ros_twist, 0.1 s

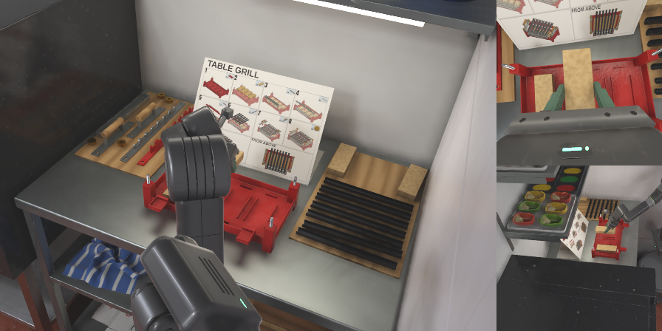R 597 73 139, 48 -14 -87, -27 -96 0, 55. Base. Camera -440 -106 982, 78 8 -62, 15 -99 6

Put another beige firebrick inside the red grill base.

twist: {linear: {x: -0.032, y: 0.082, z: -0.184}, angular: {x: 0.00, y: 0.00, z: 0.00}}
gripper: {position: 0.045}
cmd_vel: {linear: {x: 0.000, y: 0.000}, angular: {z: 0.00}}
